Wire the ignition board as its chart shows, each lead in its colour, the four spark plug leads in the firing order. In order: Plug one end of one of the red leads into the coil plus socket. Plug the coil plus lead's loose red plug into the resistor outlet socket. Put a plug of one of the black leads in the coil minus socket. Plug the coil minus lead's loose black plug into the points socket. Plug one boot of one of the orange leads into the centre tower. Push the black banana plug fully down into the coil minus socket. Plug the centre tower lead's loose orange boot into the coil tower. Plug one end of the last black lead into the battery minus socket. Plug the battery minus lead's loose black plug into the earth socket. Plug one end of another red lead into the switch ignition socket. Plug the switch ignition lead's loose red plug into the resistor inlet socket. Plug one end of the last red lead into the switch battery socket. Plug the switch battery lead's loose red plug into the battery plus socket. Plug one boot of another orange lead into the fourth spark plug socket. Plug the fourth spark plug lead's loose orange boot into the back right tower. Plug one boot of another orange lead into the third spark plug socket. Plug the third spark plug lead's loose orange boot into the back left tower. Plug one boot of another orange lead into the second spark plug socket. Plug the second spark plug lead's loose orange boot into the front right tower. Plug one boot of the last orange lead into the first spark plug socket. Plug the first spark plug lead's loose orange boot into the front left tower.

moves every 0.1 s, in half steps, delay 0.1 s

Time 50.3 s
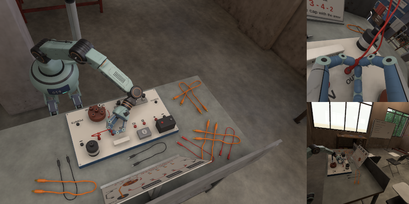C551 R472742390455536418411493545010t500484632i511505632m490506633e429680472

R502506504516500492500
R500506500520500490500
R502508501522500487500
R502510501524500488500
R500510500523500490500
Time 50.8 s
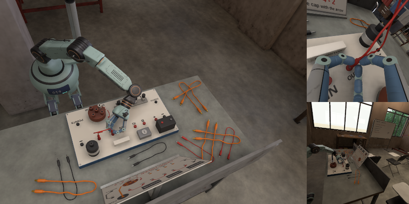C551 R473743391458549424411494545011t500484633i512505633m491507632e427676471

hold
R500508500504500498500t500507495i495496497m499496499
hold
hold
hold
